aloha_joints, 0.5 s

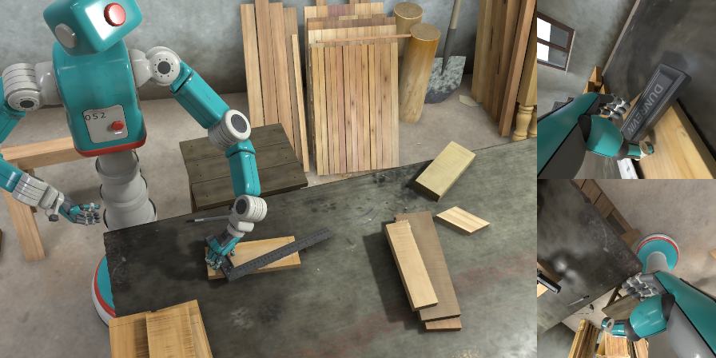R joints -8 46 -17 130 69 -68 130, 224 -67 120, 11 98 -19, -2 -19 -98, 42, tips 10 5 81, 14 57 83, 2 56 82, -8 57 80, -18 58 72. L joints 38 41 -41 60 94 -59 -91, 374 202 34, 16 0 -99, -21 98 -3, 48, tips 10 -1 82, 14 -59 83, 3 -59 83, -9 -60 80, -18 -59 72. Torso joints 366. Camera 1060 39 1213, -59 23 -78, 30 95 5
[0.662, 0.713, -0.722, 1.048, 1.633, -1.031, -1.591, 0.76, 0.010, -0.001, 0.082, 0.014, -0.059, 0.083, 0.003, -0.059, 0.083, -0.009, -0.060, 0.080, -0.018, -0.059, 0.072, -0.135, 0.803, -0.298, 2.260, 1.200, -1.178, 2.274, 0.66, 0.010, 0.005, 0.081, 0.014, 0.057, 0.083, 0.002, 0.056, 0.082, -0.008, 0.057, 0.080, -0.018, 0.058, 0.072, 0.366]

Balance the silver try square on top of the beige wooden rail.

[0.539, 1.012, -0.646, 1.541, 1.668, -1.042, -1.311, 0.74, 0.010, -0.002, 0.082, 0.014, -0.060, 0.083, 0.003, -0.059, 0.083, -0.008, -0.060, 0.080, -0.019, -0.060, 0.072, -0.135, 0.803, -0.298, 2.261, 1.200, -1.178, 2.274, 0.66, 0.010, 0.005, 0.081, 0.014, 0.057, 0.083, 0.002, 0.057, 0.082, -0.008, 0.057, 0.080, -0.018, 0.059, 0.072, 0.366]
